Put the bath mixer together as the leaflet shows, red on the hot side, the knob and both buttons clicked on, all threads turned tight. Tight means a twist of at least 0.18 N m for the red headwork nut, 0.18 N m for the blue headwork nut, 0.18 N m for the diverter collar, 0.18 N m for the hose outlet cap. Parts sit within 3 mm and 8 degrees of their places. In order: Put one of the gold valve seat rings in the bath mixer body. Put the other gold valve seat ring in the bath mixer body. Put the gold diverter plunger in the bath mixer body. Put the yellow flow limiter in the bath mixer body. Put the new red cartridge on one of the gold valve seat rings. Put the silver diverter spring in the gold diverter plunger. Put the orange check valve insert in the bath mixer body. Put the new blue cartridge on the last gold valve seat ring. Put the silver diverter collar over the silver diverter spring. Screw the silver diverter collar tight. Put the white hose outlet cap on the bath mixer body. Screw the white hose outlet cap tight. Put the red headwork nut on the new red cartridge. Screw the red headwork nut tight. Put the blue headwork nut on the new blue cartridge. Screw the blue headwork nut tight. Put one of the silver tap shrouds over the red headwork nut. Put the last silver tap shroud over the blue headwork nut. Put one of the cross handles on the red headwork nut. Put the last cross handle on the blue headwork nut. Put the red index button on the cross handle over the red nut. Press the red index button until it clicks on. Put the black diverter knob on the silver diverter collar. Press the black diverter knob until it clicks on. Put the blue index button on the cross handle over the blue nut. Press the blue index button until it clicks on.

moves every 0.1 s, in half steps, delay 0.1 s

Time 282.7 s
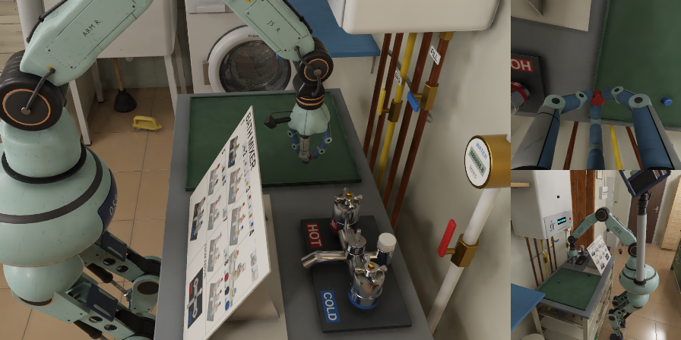C542 R530679465505600502531496595016t500486646i516509646m486508646e463559456

R505484392499510502500
R513484393500510500500
R521472398500510500500
R528454410499508502500
R537440428497508501500
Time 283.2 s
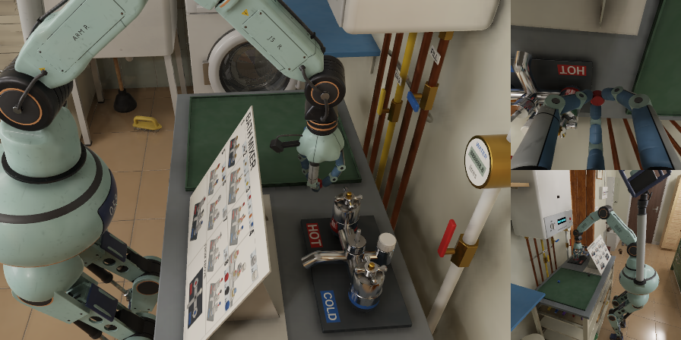C542 R534672436505600502540496592016t500486646i516509646m486508646e462558443

R545436444498508499500
R553458461
R552492477500504500500
R536506490
R514504497
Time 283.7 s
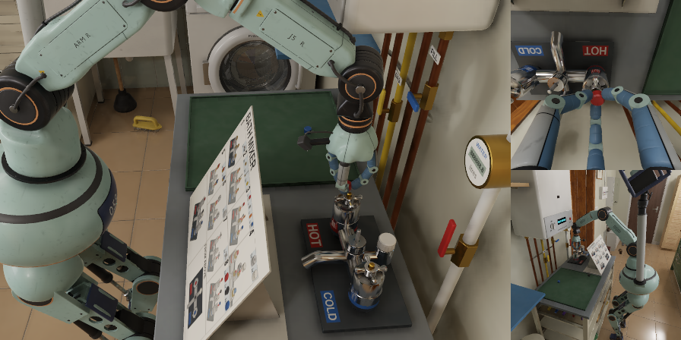C542 R546662425504600501544497590016t500486646i516509646m486508646e465562437

hold
hold
R502510501m517492490
R503518499
R502520501
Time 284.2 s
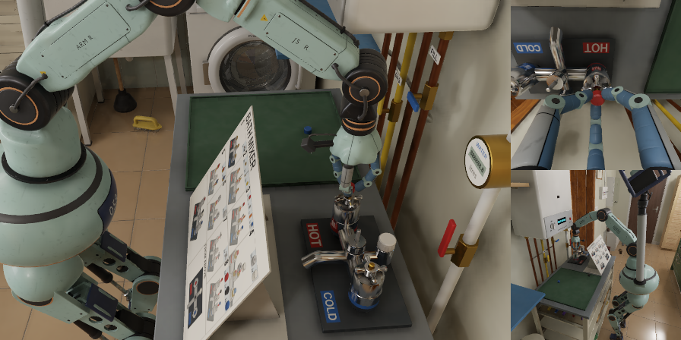C542 R547664425505600501544497590016t500486646i516509646m487508646e467564437

R500514500
R500508500
hold
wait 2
Rt500506497i492496496m508496496
Rt500501500i499500500m501500500
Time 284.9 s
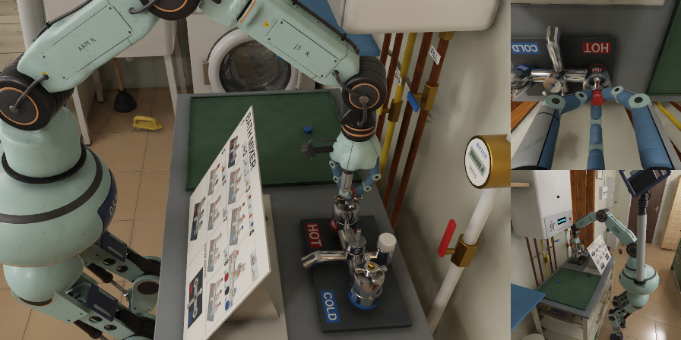C542 R547666425505600501544497590016t500486646i517509646m487508646e468565437

Rt500498500i502501500m498501500
Rt500496500i503502500m497502500
Rt500493500i504502500m496502500
Rt500494500i504502500m496502500
Ri500501500
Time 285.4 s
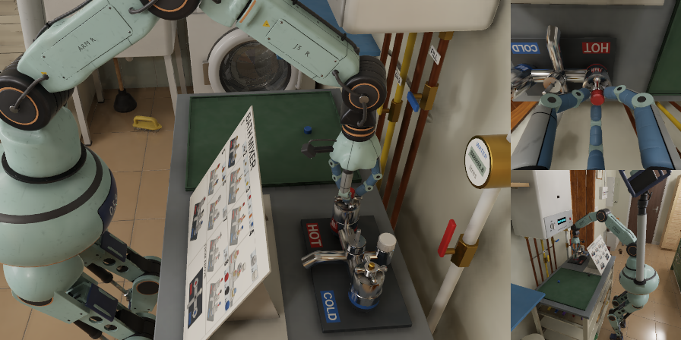C542 R547666425505600501544497590026t500480647i520511646m483510647e468565437

Ri498500500
R499492502499500502500i498499500
R499476504497500508500
R499472504497500508500
R499486504
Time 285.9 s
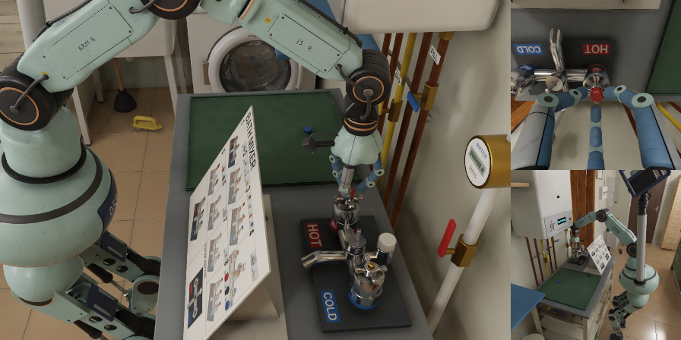C542 R547663425502600500545499590029t500478647i519511646m481511646e468565438

hold
R500500500
hold
Rt500505500i496498500m504498500
hold
Rt500505500i496498500m504497500
Rt500505500i496498500m504497500
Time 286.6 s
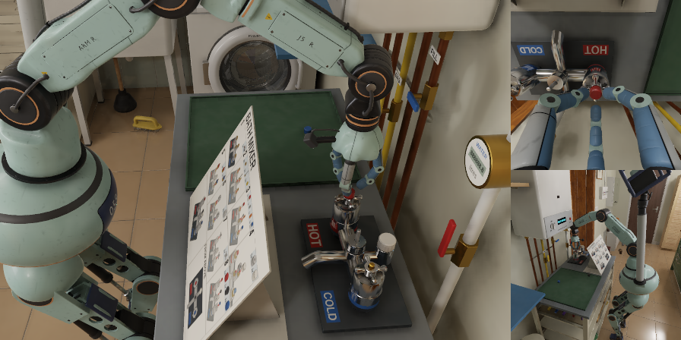C542 R547662426501600500545500590023t500481647i517510646m483510647e468565438

Rt500505500i496498500m504497500
Rt500505500i496498500m504498500
Rt500505500i496497500m505498500
Rt500505500i496497500m505498500
Rt500505500i496497500m505497500
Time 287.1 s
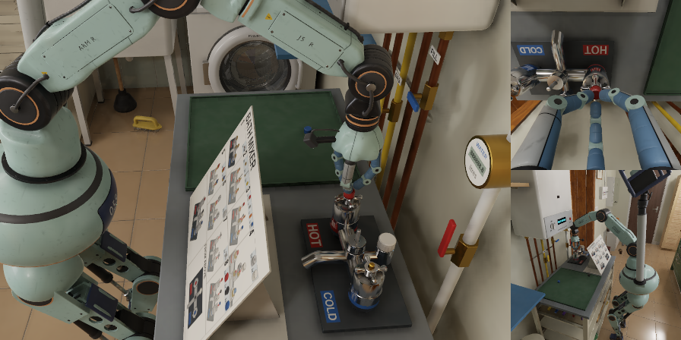C542 R547662426501600500545500590008t500489647i511506647m489506647e468565438

Rt500505500i495498500m505497500
Rt500504500i495498500m505497500
Rt500502499i497498499m503498499
R500504500t500506497i494496496m507496496
R500510500i494496496
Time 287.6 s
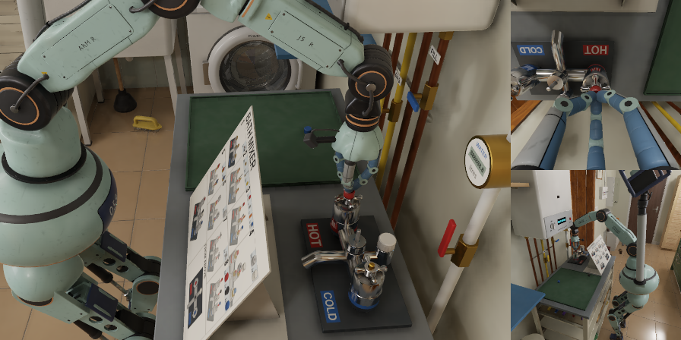C542 R547662426501600500545500590000t500493647i507504647m493504648e468565438

R500516500m506496496
R500520500m506496497
R500530500t500509496i490494494m510493494
R500538500501500503500t500513493i485491490m515490490
R499546502
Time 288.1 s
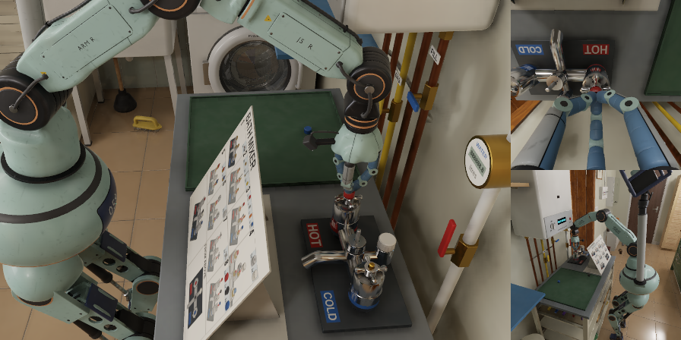C542 R547663425502600499545500590000t500494647i507504647m494504647e468566438

R499552502
R501554503i486491491
R501554503
hold
hold
R501526503t500509496i488492493m511492493
